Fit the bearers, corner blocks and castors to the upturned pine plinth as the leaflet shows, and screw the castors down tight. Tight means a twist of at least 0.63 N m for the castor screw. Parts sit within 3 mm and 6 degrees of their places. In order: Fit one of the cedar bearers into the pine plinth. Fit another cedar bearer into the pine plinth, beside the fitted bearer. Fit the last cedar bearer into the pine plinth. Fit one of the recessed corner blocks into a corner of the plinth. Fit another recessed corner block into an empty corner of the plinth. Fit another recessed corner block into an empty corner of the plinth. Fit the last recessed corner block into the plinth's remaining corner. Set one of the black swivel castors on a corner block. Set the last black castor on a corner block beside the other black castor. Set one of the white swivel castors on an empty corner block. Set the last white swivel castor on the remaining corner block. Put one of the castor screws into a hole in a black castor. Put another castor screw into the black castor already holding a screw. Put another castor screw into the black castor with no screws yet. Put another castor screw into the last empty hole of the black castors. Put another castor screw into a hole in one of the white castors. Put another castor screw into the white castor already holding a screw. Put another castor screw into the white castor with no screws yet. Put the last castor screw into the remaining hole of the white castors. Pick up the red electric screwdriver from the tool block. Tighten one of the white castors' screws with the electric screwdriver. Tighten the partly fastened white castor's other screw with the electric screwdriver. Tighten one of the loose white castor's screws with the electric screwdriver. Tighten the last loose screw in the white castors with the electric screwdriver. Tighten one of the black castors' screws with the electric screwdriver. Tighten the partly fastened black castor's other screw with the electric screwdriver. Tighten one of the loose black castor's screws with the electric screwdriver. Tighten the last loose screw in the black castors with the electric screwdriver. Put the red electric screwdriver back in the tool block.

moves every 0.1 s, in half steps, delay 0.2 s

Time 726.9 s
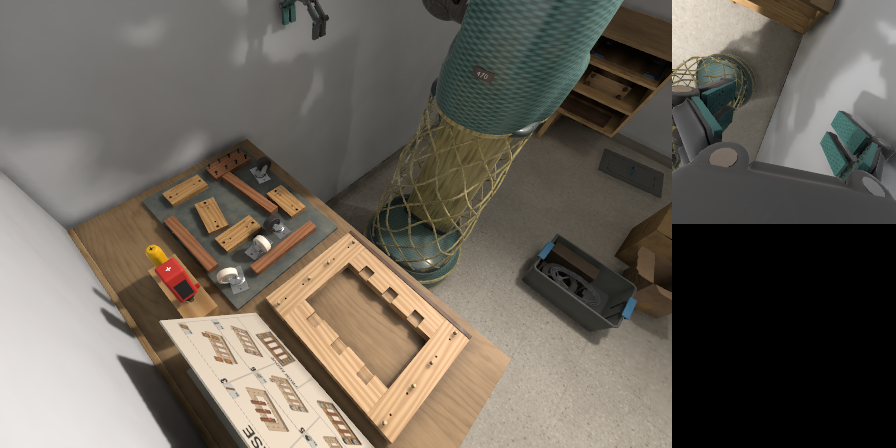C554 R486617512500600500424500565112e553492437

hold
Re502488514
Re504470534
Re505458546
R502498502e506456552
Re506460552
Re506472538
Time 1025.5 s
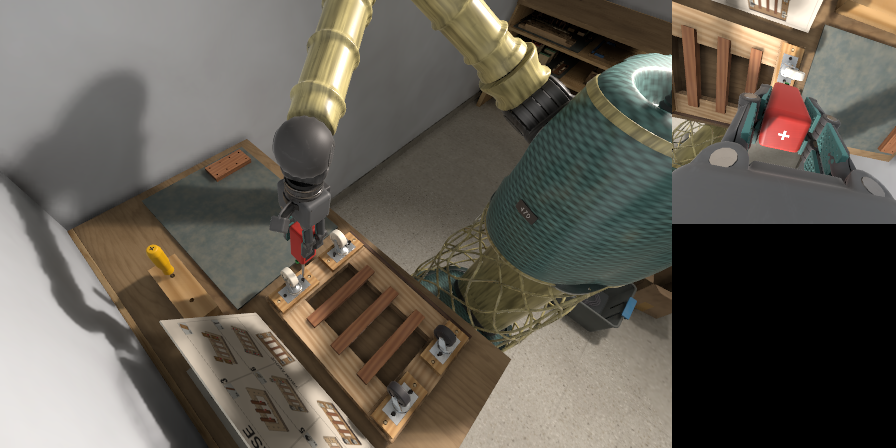C554 R496639338500600500431500572042e530545448

hold
R502498500
hold
hold
R500502498
R502506498
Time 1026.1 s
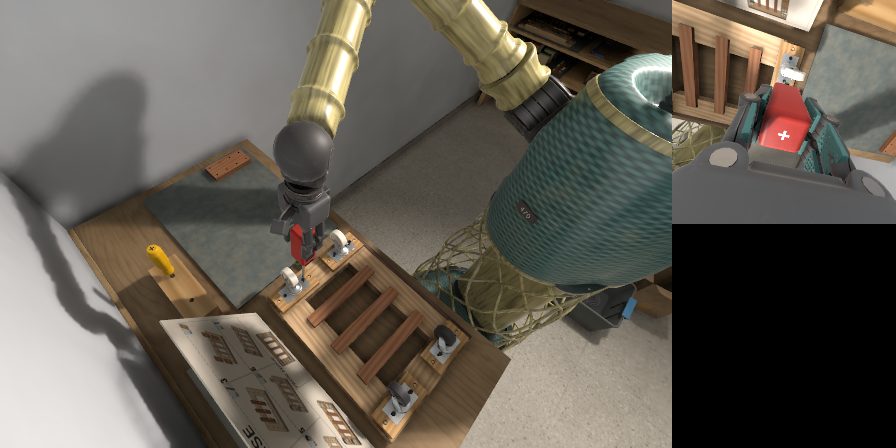C554 R495641338500600500431500572042e530545448

R502510500
R500512500
R500512500
R502514500
R500516500
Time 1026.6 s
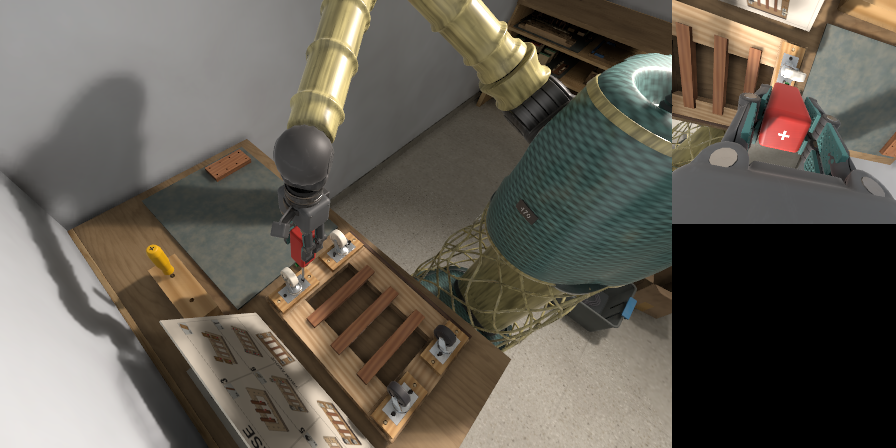C554 R495643338500600500430500572042e529546447

R500516500
hold
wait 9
R500516500500498500500
R500516500500492500500
R500516500500492498500
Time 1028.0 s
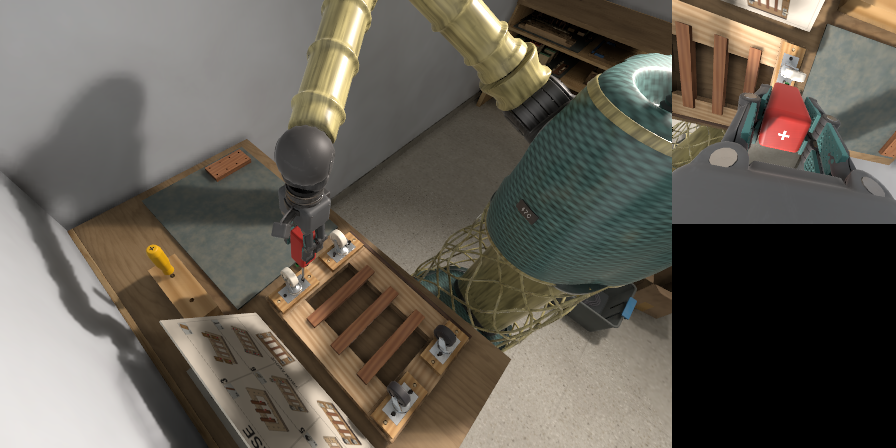C554 R496643338499600500430500571042e529545447

hold
R500516500500502498500
R500516500500512500500
R500516500500514500500
hold
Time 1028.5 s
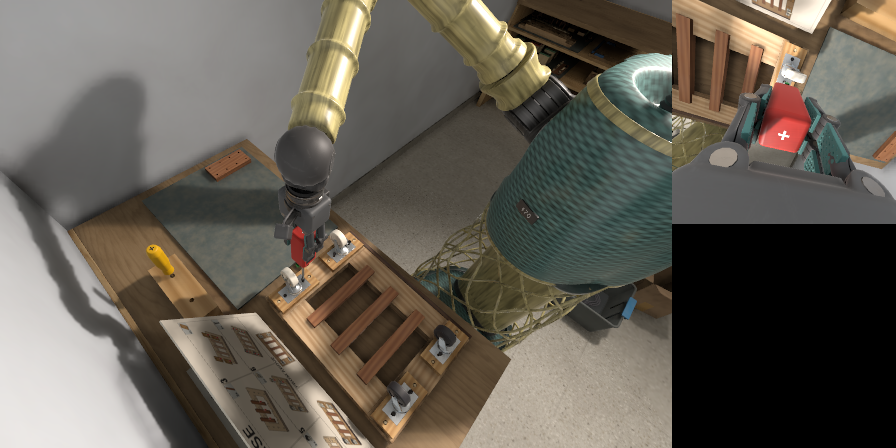C554 R496643338499600500427499568042e529545446

R498516502498506498500
hold
R500516502
hold
hold
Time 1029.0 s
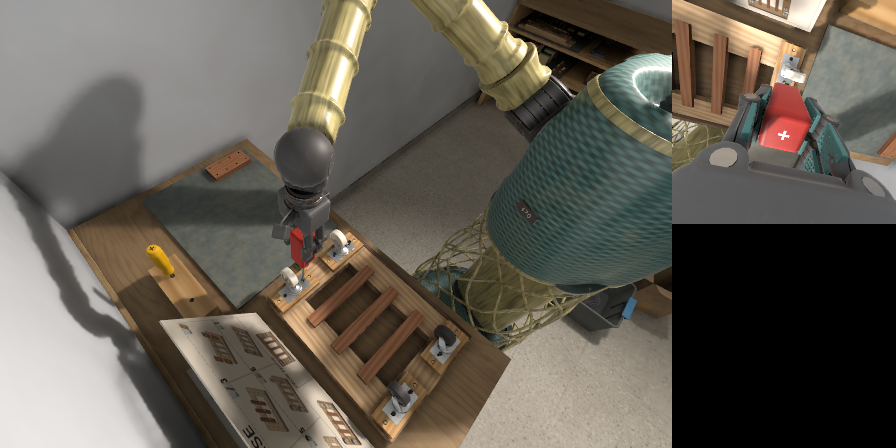C554 R495643338499600500429499570042e529545446

hold
hold
hold
hold
hold
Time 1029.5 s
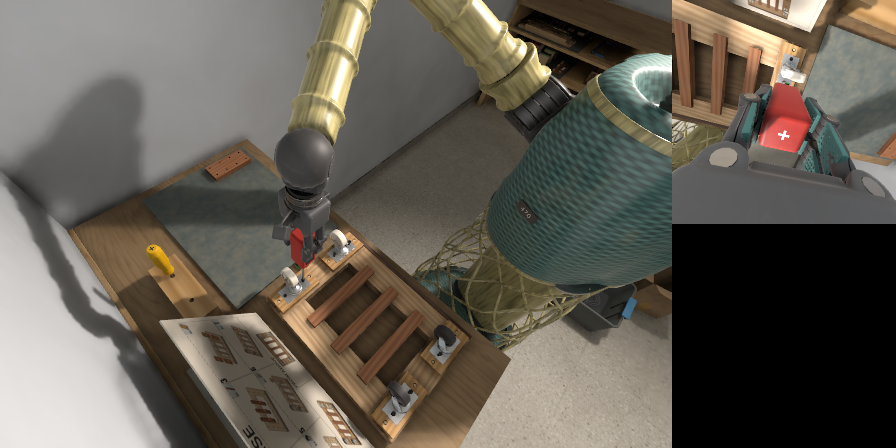C554 R495643338499600500429499570042e529545446

hold
R500512502
R500514502
R500516502
hold
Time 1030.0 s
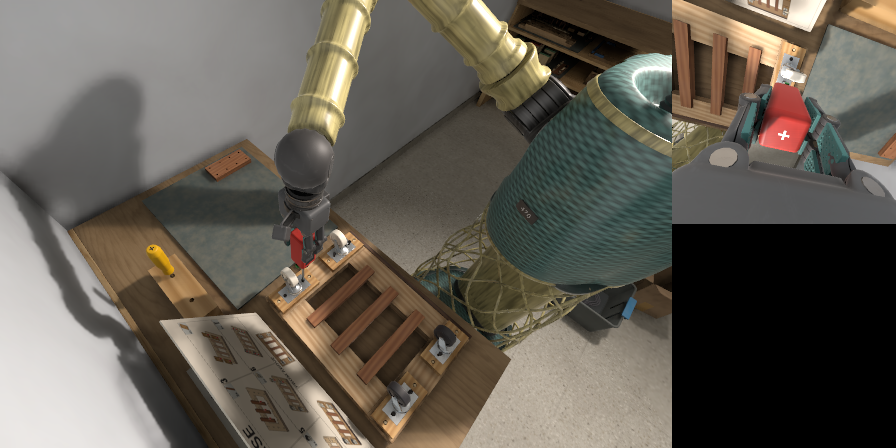C554 R495644338499600500429500571042e529546446

hold
R500516502
hold
R502516502
hold
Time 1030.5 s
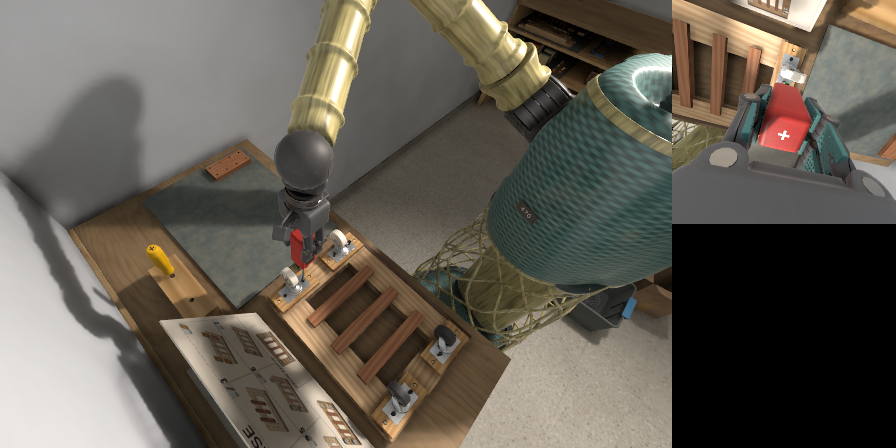C554 R495644338499600500429499570042e529546446

hold
R500516502
hold
R500516502
hold
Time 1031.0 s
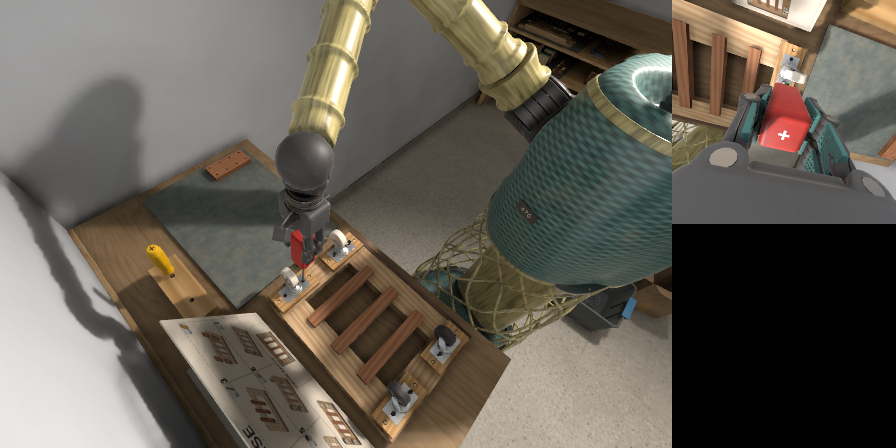C554 R495645338499600500429499570042e529546446

hold
R500516502
hold
R502516502
hold
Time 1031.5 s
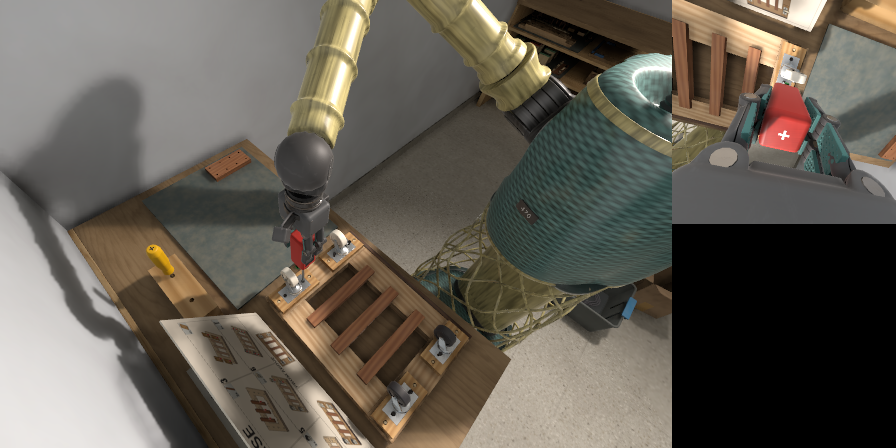C554 R495645338499600500429499570042e529546446

R500516502
hold
R500516502
hold
hold
